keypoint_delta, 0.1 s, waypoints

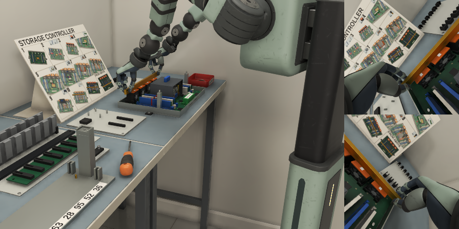R -60 419 1603, -1 100 0, -93 -1 36, 4, tips 13 29 104, 19 46 106, 5 46 105, -8 34 49. L -154 420 1353, 1 100 0, 93 -1 -36, 3, tips 12 -30 104, 20 -47 105, 2 -45 105, -8 -34 50. Base. Camera 481, 1 36 93, 100 -2 0

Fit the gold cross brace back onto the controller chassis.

R507501493496500502504500499t502519492i498490496m500491495r500501498 L509500492494500504503500501t502480492i498509496m502510494r500500498 B500500500
